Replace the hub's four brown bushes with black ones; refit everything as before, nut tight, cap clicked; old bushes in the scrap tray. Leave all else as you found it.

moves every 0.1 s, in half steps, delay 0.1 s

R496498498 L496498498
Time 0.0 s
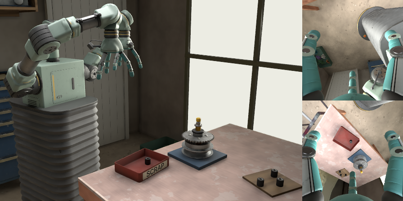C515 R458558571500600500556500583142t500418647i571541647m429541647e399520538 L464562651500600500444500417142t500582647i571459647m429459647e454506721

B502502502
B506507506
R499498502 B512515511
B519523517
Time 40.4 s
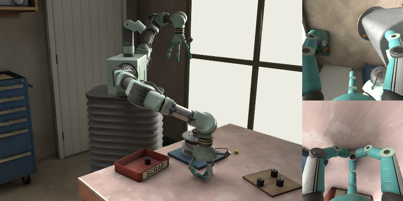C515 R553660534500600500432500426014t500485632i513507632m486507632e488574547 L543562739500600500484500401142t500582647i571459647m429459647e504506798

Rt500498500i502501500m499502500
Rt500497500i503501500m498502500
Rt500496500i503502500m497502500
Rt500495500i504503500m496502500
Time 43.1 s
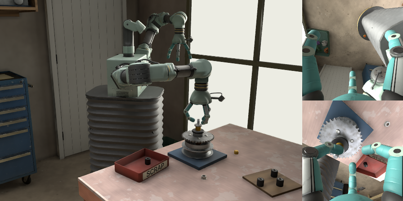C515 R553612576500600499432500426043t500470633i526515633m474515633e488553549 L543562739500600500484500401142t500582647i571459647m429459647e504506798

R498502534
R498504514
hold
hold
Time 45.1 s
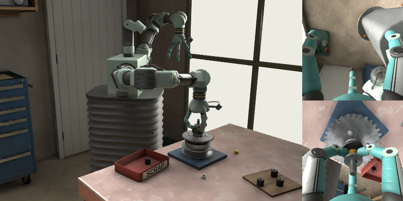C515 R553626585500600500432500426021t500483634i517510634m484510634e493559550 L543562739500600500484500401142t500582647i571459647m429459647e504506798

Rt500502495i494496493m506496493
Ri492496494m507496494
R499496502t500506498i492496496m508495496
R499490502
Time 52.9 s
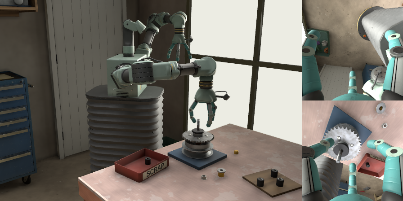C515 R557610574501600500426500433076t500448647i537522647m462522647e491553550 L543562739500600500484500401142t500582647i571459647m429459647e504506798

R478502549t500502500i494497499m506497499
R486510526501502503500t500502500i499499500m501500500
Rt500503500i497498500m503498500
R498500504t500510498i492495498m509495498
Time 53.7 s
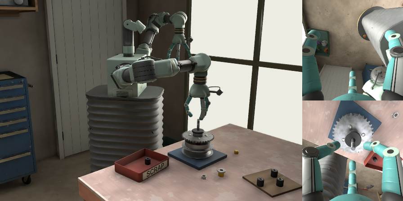C515 R553609585500600500424500435060t500460646i532518646m468518646e492552551 L543562739500600500484500401142t500582647i571459647m429459647e504506798

R498544499
R498568499
R498576499e508528497
R498568499499500497500
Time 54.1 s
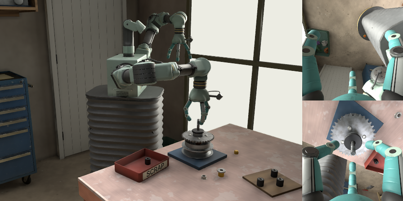C515 R553615585500600500424500435065t500459647i535520646m465520646e492555550 L543562739500600500484500401142t500582647i571459647m429459647e504506798

R497554501
R497530501
R497514501
hold
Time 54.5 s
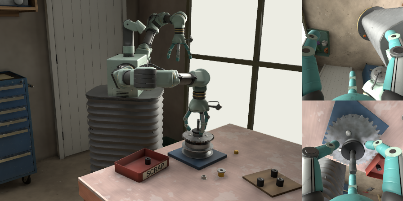C515 R553626585500600500424500435065t500459647i535520646m465520646e492559550 L543562739500600500484500401142t500582647i571459647m429459647e504506798

Rt500504500i497498501m503498501
Rt500511500i491495501m509495501
Rt500504499i496498499m504498499
Rt500502500i498499500m502499500
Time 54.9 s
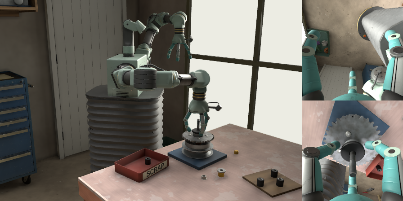C515 R553627585501600500424500435059t500463647i532519647m467519647e492559549 L543562739500600500484500401142t500582647i571459647m429459647e504506798

Rt500502499i497498499m503498499
Rt500507499i492495498m508496498
R499496502t500507499m509495498
R499488502i492496498
R499480502
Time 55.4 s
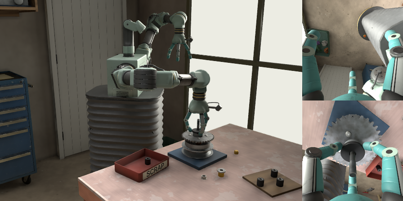C515 R553627585501600500424500435052t500466646i530517646m470517646e492559549 L543562739500600500484500401142t500582647i571459647m429459647e504506798

R497466501
R497454501
R497442501
R499436502
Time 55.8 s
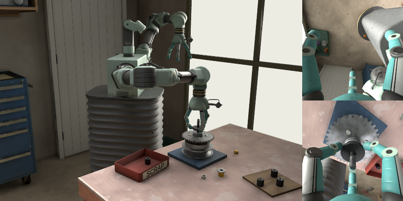C515 R553622584501600500424500435052t500466647i529517646m470517647e492557550 L543562739500600500484500401142t500582647i571459647m429459647e504506798

R499440502
R500446500
R506458483
R515468463
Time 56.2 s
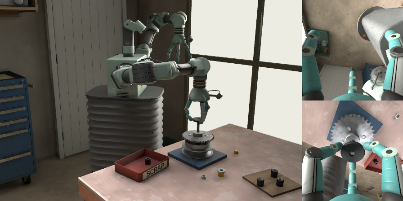C515 R553612584501600500424501435052t500466647i529517646m470517647e491553550 L543562739500600500484500401142t500582647i571459647m429459647e504506798

R526494433
R533518412
R537550405
R536568406
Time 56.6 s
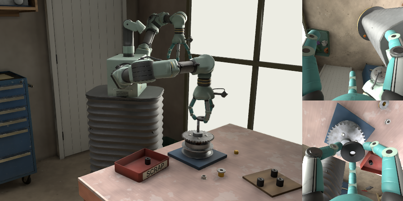C515 R558610574501600500424501435052t500466647i529517646m470517647e491552550 L543562739500600500484500401142t500582647i571459647m429459647e504506798

R535582413
R534586416
R532588420
R529588421
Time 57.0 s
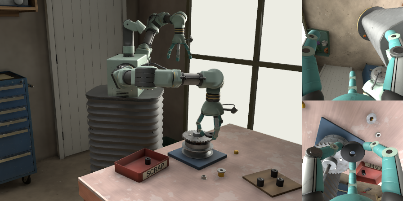C515 R564624558500600500424500435052t500466647i529517646m470517647e494559550 L543562739500600500484500401142t500582647i571459647m429459647e504506798

R528586425
R526580433
R521568448
R514556465
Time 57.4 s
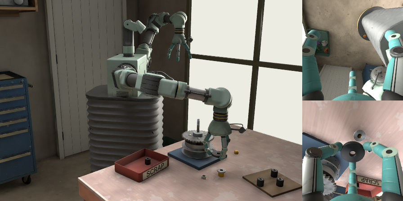C515 R570640544500600500424500435052t500466647i529517646m470517647e501567552 L543562739500600500484500401142t500582647i571459647m429459647e504506798

R506540483
R501528494
R499520502
R497518503500500500500t500505499i494497499m506497499
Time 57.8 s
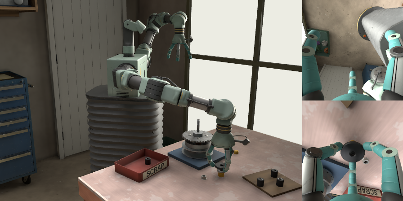C515 R572649539500600500424500435052t500466647i529517646m470517647e505572554 L543562739500600500484500401142t500582647i571459647m429459647e504506798

R499512502t500502500i498499500m502499500
Rt500499500i501500500m499500500
R499498502t500497500i502501500m498501500
Rt500496500i503502500m497501500
